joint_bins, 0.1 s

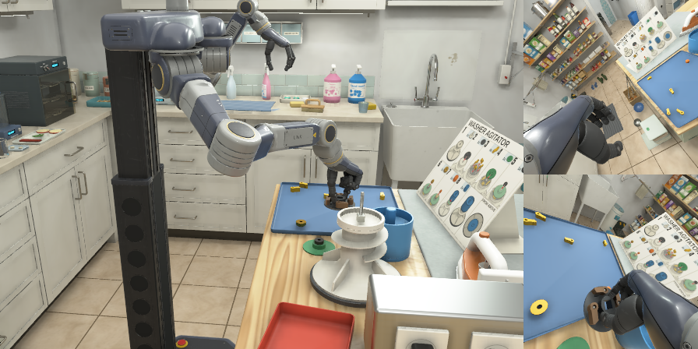R joints 49 68 -100 96 63 -47 7, 491 -96 120, -1 0 -100, 69 72 -1, 15, tips 15 26 124, 15 69 125, 6 45 63, -10 43 56, -22 42 51. L joints 104 74 -34 116 94 -110 5, 281 421 406, 0 0 -100, -100 0 0, 40, tips 15 -19 124, 21 -74 125, 4 -75 125, -12 -75 122, -27 -77 109. Torso joints 745. Base. Camera 406 -1359 635, -10 94 -34, 99 10 0

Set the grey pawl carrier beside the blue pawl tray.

116 116 128 122 105 126 147 1 128 128 128 128 128 128 128 128 128 128 128 128 128 128 128 128 128 128 128 128 128 128 107 128 128 128 128 128 128 128 128 128 128 128 128 128 128 128 128 128 128 128
